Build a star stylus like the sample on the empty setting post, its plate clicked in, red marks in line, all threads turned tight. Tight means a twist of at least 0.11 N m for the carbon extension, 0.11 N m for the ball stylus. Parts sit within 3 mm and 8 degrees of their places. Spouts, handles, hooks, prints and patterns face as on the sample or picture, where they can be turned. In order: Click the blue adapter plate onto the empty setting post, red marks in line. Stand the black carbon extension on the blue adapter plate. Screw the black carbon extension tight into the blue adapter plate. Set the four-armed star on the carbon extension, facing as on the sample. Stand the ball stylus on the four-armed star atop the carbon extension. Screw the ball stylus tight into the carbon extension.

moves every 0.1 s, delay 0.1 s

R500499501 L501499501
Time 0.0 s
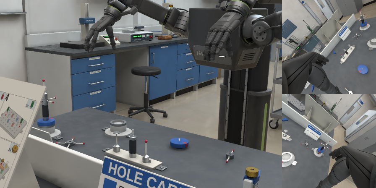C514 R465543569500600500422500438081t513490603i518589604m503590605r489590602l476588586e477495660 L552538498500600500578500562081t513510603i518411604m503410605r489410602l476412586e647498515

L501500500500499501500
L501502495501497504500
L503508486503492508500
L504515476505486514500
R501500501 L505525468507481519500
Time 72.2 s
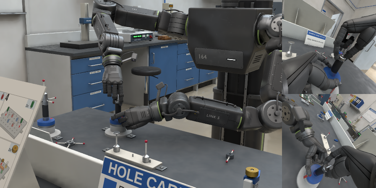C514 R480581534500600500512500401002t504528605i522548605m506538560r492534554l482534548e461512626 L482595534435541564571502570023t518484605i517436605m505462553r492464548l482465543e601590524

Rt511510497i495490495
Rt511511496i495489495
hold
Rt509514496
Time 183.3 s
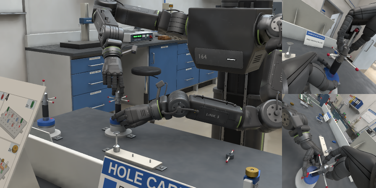C514 R480574535500600499511499401003t502529604i525549605m505538558r491534552l482534547e461511628 L482594535436541565572502570024t513485605i513436605m505463562r492466556l482467550e600590524

Rt510508499i494489497 Li492490500
Ri495490496
Rt510508498
Rt510509497
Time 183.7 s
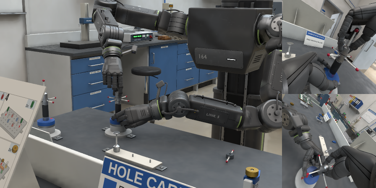C514 R480574535500600499512499401001t505530604i520549606m505538558r491534552l482534547e461511628 L482594534436541565572502570023t513485605i513436606m505463562r492466556l482467550e601590524

Rt510510496i496489495 Lt499500499
Rt510511496i496488495
Rt510512495
Li493489498
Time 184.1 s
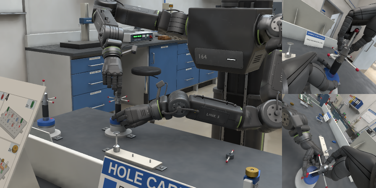C514 R480574535500600499511499401004t509528604i516550605m505538558r491534552l482534547e461511628 L482594534436541565572502570023t513486604i513436606m505463562r492466556l482467550e601590524

hold
Rt504498500i499502500 Lt499499500
Rt503495500i498505500
Rt502495500 L500510500i492489499
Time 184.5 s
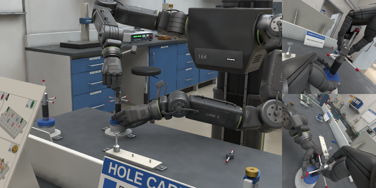C514 R479575535500600499511499401005t512527604i514551605m505538558r491534552l482534547e461511628 L482594534436541565572502570024t513486604i513436605m505463562r492466556l482467550e601590524

Rt497497500i503503500
Rt491501500i508500500
Rt488504500i512496500
Rt490506500i509494500
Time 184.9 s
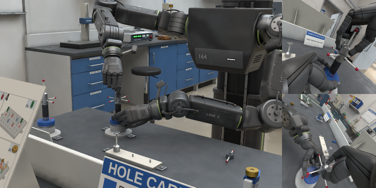C514 R480574535500600499511499401012t510522604i516555605m505538558r491534552l482534547e461511628 L482594535436541565572502570023t513485604i513435605m505463562r492466556l482467550e600590524

Rt497508500i503492499
Rt505511499i496489498
Rt510513498i494487496 Lt498500500
Rt511508498i494489496
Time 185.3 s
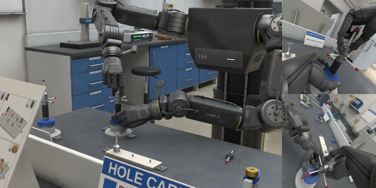C514 R480574535500600499511499401000t503530604i524548605m505538558r491534552l482534547e461511628 L482594535436541565572502570023t513485604i513435605m505463562r492466556l482467550e601590524

Lt498501501
Rt510507498 Li492490500
Rt510509497i496489495
Ri496489495
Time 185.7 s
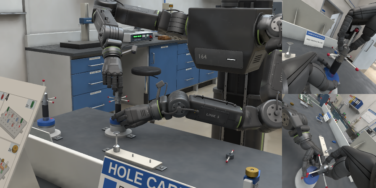C514 R480574535500600499511499401001t506530604i521549606m505538558r491534552l482534547e461511628 L482594535436541565572502570024t513485605i513436605m505463562r492466556l482467550e601590524

Rt510511496 Li492490499
Rt510511496i496488495
Rt510512495 Lt498500499
hold
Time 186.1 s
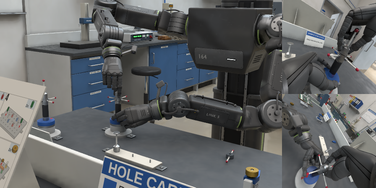C514 R480575535500600499511499401003t508529604i517550606m505538558r491534552l482534547e461511628 L482594534436541565572502570023t513486605i513436606m505463562r492466556l482467550e601590524

Rt505499500i499501500
Rt504496500i499504500
Rt503495500i499505500
Rt499496500i501503500 Lt499500500i492489498
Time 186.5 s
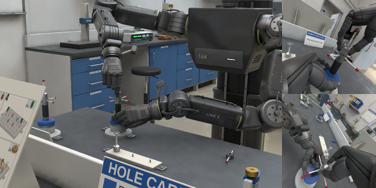C514 R480575535500600499511499401007t513525604i513552606m505538558r491534552l482534547e461511628 L482594534436541565572502570023t513486604i513436606m505463562r492466556l482467550e601590524

Rt493499500i506501500
Rt488503500i510497500
Rt488506500i511495500
Rt494507499i506494499
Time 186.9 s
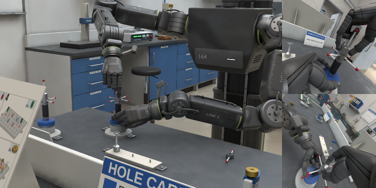C514 R480574535500600499511499401011t508523604i518554606m505538558r491534552l482534547e461511628 L482594535436541565572502570024t513485604i513436605m505463562r492466556l482467550e601590524

Rt502510499i499491498
Rt509513498i494487496
Rt510512498i493486496
Rt510507499i495490497 Li492491499
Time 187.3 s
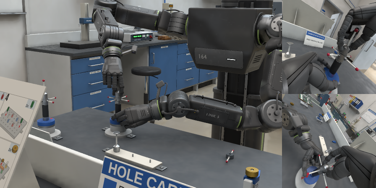C514 R480574535500600499511499401000t504531604i523548605m505538558r491534552l482534547e461511628 L482594535436541565572502570024t513485604i513435605m505463562r492466556l482467550e600590524

Rt510507498i496490496
Ri496490495
Rt511509497i496489495 Li492491500
Rt510510496i496488495 Lt498500500
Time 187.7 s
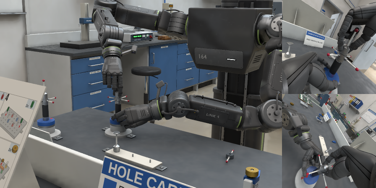C514 R480574535500600499511499401001t506530604i520549606m505538558r491534552l482534547e461511628 L482594535436541565572502570024t513485604i513436605m505463562r492466556l482467550e600590524

Rt510511496i497488495
Ri497487495
Rt509513495
hold
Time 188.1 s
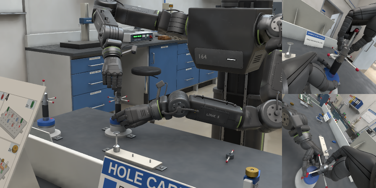C514 R480574535500600499511499401004t509528604i515550605m505538558r491534552l482534547e461511628 L482594534436541565572502570023t513486604i513436606m505463562r492466556l482467550e601590524

Rt504497500i499503500
Rt503495500i499505500
Rt502495500i500505500 Li492490499
Rt496497500i504503500
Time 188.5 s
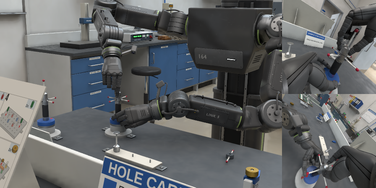C514 R480575535500600499511499401008t513525604i513552605m505538558r491534552l482534547e461511628 L482594534436541565572502570023t513486604i513436606m505463562r492466556l482467550e601590524

Rt490501500i509499500
Rt488505500i512496500 Li492490498
Rt491507500i508494500
Rt499509500i502492499
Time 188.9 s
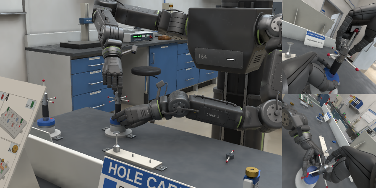C514 R480574535500600499511499401010t505524604i521554606m505538558r491534552l482534547e461511628 L482594534436541565572502570023t513486604i513436606m505463562r492466556l482467550e601590524

Rt507511499i496488497
Rt510513497i493486495
Rt511507498i494489496
Rt510507498
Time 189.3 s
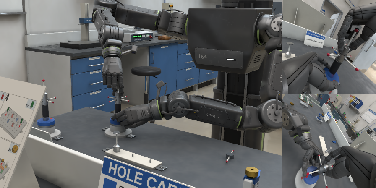C514 R480574535500600499511499401000t504532604i523548605m505538558r491534552l482534547e461511628 L482594535436541565572502570024t513485604i513435605m505463562r492466556l482467550e600590524

Rt510507498i496490496
Rt510508497i496489495
Ri495489495 Li491491500
Rt510510496i496488495
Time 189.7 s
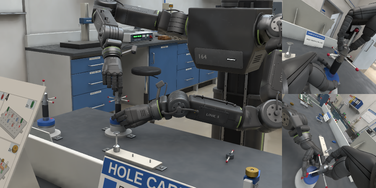C514 R480574535500600499511499401001t506530604i520549606m505538558r491534552l482534547e461511628 L482594535436541565572502570024t513485604i513436605m505463562r492466556l482467550e600590524

Rt510511496
Ri499487495
Rt508513495
Rt505498500i498501500
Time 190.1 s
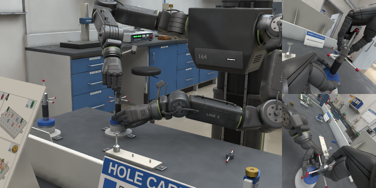C514 R479575535500600499511499401004t510528604i515550605m505538558r491534552l482534547e461511628 L482594534436541565572502570023t513486604i513436606m505463562r492466556l482467550e601590524

Rt504495500i499505500 Lt499500500
Rt503495500i499505500
Rt498497500i502503500
Rt492500500i507500500 Li492490498
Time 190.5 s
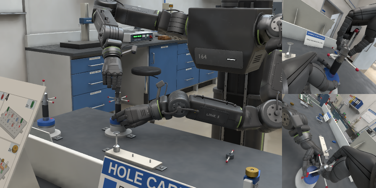C514 R480574535500600499511499401010t514524604i513554605m505538558r491534552l482534547e461511628 L482594534436541565572503570023t513486604i512436606m505463562r492466556l482467550e601590524

Rt488504500i511497500
Rt489506500i510495500
Rt496507499i505493499
Rt504510499i498490498
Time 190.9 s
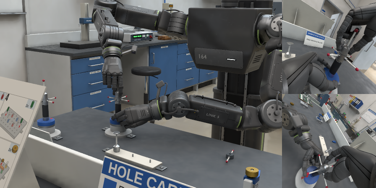C514 R480574535500600499511499401007t503525604i523552605m505538558r491534552l482534547e461511628 L482594535436541565572502570024t513486605i513436605m505463562r492466556l482467550e601590524

Rt510513498i494487496
Rt511508499
Rt510507499
Rt510507498i495489496
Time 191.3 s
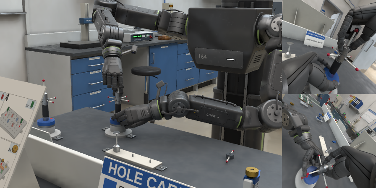C514 R480574535500600499511499401000t505531604i523548605m505538558r491534552l482534547e461511628 L482594535436541565572502570024t513486605i513436605m505463562r492466556l482467550e600590524

Rt510508497i495489495
Rt510509497i495489495
Rt510510496i495488495
Rt510511496 Li492491500
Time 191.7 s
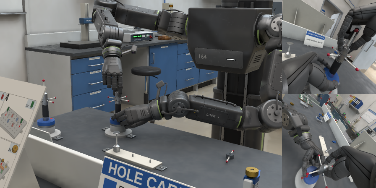C514 R480574535500600499511499401002t507529604i520549606m505538558r491534552l482534547e461511628 L482594535436541565572502570024t513486605i513436605m505463562r492466556l482467550e600590524

Ri497487495
hold
Rt504499500i498500500
Rt504497500i499503500 Lt499499500
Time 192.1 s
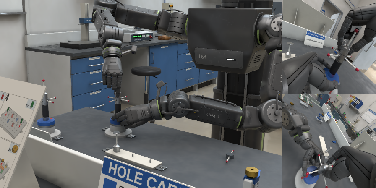C514 R480574535500600499511499401004t511527604i514550605m505538558r491534552l482534547e461511628 L482594534436541565572502570023t513486605i513436606m505463562r492466556l482467550e601590524

Rt504495500i499505500
R500501500t501496499i501504499
Rt494499500i505502500
Rt489502500i510498500
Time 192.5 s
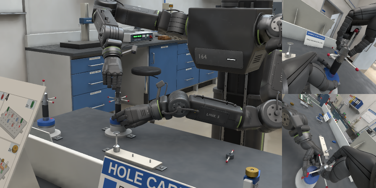C514 R480574535500600499511499401011t514523604i513554605m505538558r491534552l482534547e461511628 L482594534436541565572503570023t513485605i513436606m505463562r492466556l482467550e601590524

Rt488505500i511495500
Rt493507500i507494500 Li492490498
Rt501509499i500491498
Rt508512498i495488496 Lt498500500
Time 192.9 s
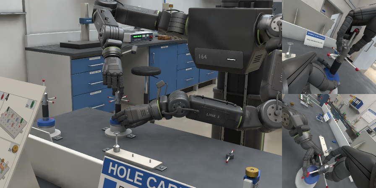C514 R480575535500600499511499401006t502526604i524551605m505538558r491534552l482534547e461511628 L482594534436541565572503570023t513485605i513436606m505463562r492466556l482467550e601590524

Rt510513497i493486495
Rt510507499i494489497 Li492491499
Ri495489496
Rt510508498i496489496
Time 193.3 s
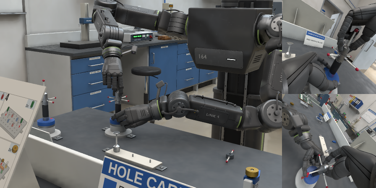C514 R480575535500600499511499401000t505531604i522549606m505538558r491534552l482534547e461511628 L482594535436541565572502570023t513485605i513436605m505463562r492466556l482467550e600590524

Rt510509497i496489495
Rt510510496i495488495 Li492491500
Rt510511496
Ri497487495
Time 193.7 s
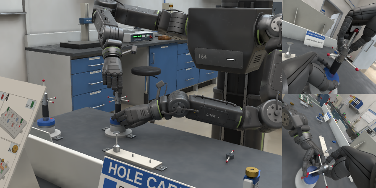C514 R480575535500600499511499401002t507529604i519550606m505538558r491534552l482534547e461511628 L482594535436541565572502570023t513485605i513436605m505463562r492466556l482467550e600590524

Rt509513495
hold
Rt504498500i498502500
Rt503495500i498505500
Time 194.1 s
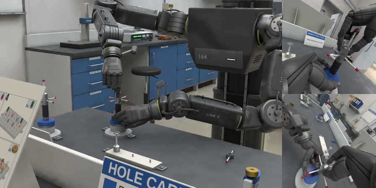C514 R479575535500600499511499401004t512528604i514551606m505538558r491534552l482534547e461511628 L482594534436541565572502570023t513486605i513436606m505463562r492466556l482467550e601590524

Rt502495500
Rt497497499i503503499
Rt491500500i508499500
Rt488504500i511496500 Li492491498
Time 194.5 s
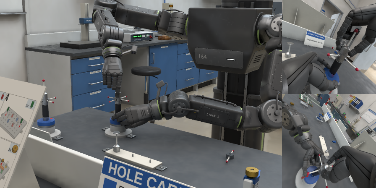C514 R480575535500600499511499401011t513523604i513555606m505538558r491534552l482534547e461511628 L482594534436541565572502570023t513485605i513436606m505463562r492466556l482467550e601590524

Rt490506500i509494500
Rt497508500i503493499
Rt505511499i497489497 Li492491499
Rt510513498i494486496 Lt499500499
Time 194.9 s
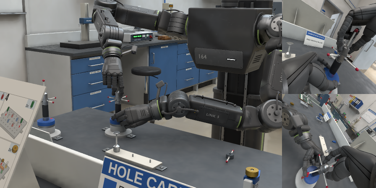C514 R480575535500600499511499401004t501528604i524550605m505538558r491534552l482534547e461511628 L482594535436541565572502570024t513485605i513436605m505463562r492466556l482467550e600590524

Rt511508499i494489497
Rt510507498i495489496
Rt510507498
Rt510508497i496489495
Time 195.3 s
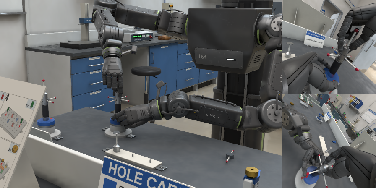C514 R480575535500600499511499401000t506531604i521549606m505538558r491534552l482534547e461511628 L482594535436541565572502570024t513486604i513436605m505463562r492466556l482467550e600590524

Rt510509496 Li492491500
Rt510510496i495488494
Lt498500501
Rt509512496i497487495
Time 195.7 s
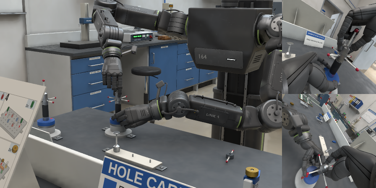C514 R480575535500600499511499401003t508529604i518550606m505538558r491534552l482534547e461511628 L482594534436541565572502570024t513486604i513436605m505463562r492466556l482467550e601590524

hold
Rt505499500i498501500
Rt504496500i499503500
Rt503495500i499505500
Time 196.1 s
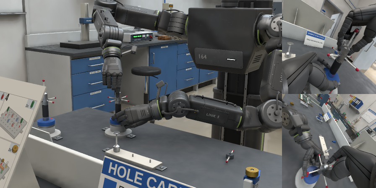C514 R479575535500600499511499401005t511527604i513551605m505538558r491534552l482534547e461511628 L482594534436541565572502570024t513486605i513436606m505463562r492466556l482467550e601590524

Rt499496500i501503500
Rt493499500i506501500
Rt489503500i511497500
Rt489505500i511495500
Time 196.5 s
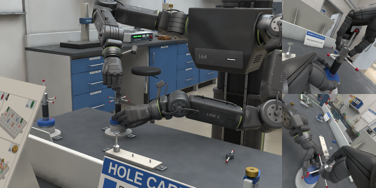C514 R480575535500600499511499401012t512523604i515555606m505538558r491534552l482534547e461511628 L482594534436541565572502570023t513486605i513436606m505463562r492466556l482467550e601590524

Rt495507499i506494499
Rt502510499i499491498 Lt499500499i492491498
Rt508513498i494487496
Rt509512498i493486496
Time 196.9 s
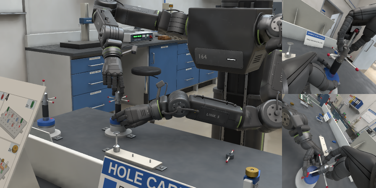C514 R480575535500600499511499401002t503529604i525549605m505538558r491534552l482534547e461511628 L482594534436541565572502570023t513485605i513436606m505463562r492466556l482467550e601590524

Rt510507499i494489497 Li492491499
Rt510507498i495489496
hold
Rt510509497i496489495
